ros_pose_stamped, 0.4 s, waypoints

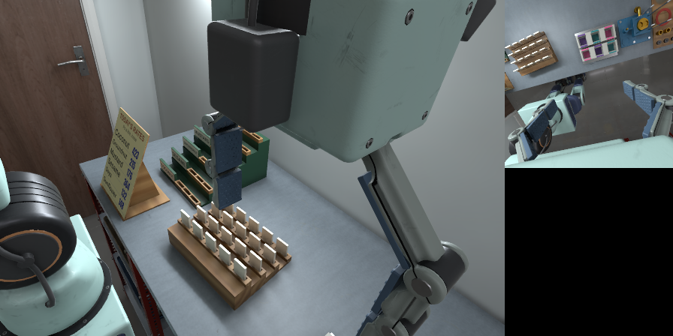R 200 -276 1325, 0 0 -100, 0 -100 0, 138. Base. Camera 84 -370 1511, 52 62 -58, 78 -62 5
pose: {position: {x: 0.2002, y: -0.2761, z: 1.3247}, orientation: {x: 1.000, y: 0.000, z: 0.001, w: 0.000}}
gripper: {position: 0.1380}
base: {forward: 0.0000, left: 0.0000, turn_left: 0.000}

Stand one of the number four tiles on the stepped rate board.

pose: {position: {x: 0.2754, y: -0.1814, z: 1.2386}, orientation: {x: 0.987, y: -0.152, z: -0.046, w: 0.032}}
base: {forward: -0.0002, left: 0.0001, turn_left: 0.000}
